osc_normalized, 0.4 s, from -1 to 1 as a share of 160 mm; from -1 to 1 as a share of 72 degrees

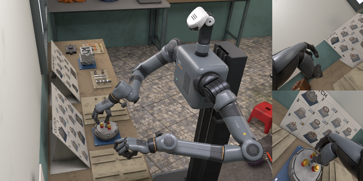R 552 -43 105, 6 1 -100, 100 -7 6, 23, tips 17 27 123, 25 66 124, 6 67 125, -13 40 66. L 530 306 198, 64 -12 -75, -74 14 -66, 13, tips 17 -26 108, 26 -67 110, 6 -44 75, -13 -40 67. Base. Camera 731 1221 1154, -23 -80 -55, -97 25 4

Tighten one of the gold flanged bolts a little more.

[-0.141, -0.071, 0.020, -0.002, -0.001, 0.156, 0.52, 0.000, 0.000, 0.000, 0.000, 0.000, 0.000, 0.000, 0.000, 0.000, 0.000, 0.000, 0.000, 0.000, 0.000, 0.000, 0.000, 0.000, 0.000, 0.72, 0.000, 0.000, 0.000, 0.000, 0.000, 0.000, 0.000, 0.000, 0.000, 0.000, 0.000, 0.000, 0.000, 0.000, 0.000]
